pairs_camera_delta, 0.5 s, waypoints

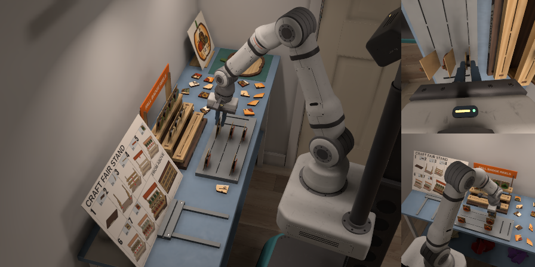R 76 -44 1806, -7 73 68, -96 -23 15, 12. Camera 2010, -1 -76 -65

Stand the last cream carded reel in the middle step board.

position x=-33 y=-49 z=-20 grip=-12
